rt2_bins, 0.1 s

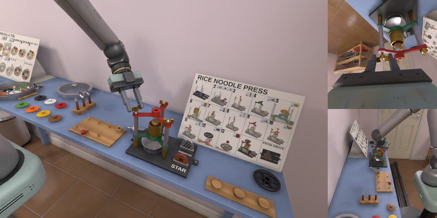R 375 -250 197, -34 -61 -71, 87 -49 0, 34. Base. Camera -41 -518 490, 80 31 -51, 41 -91 9

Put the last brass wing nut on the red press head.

0 128 128 127 128 128 128 198 128 128 128
